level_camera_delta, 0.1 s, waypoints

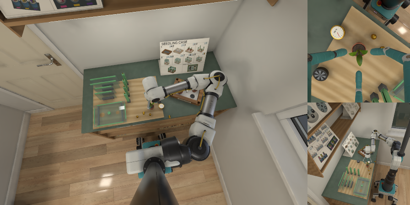R -22 901 342, 0 100 0, -97 0 -23, 59, tips 0 -36 199, 31 18 199, -31 18 199. Base. Camera 1031, 0 93 36, 100 0 0

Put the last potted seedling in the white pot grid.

R499550500500500500501t500500500i500500500m501499500 B500501500
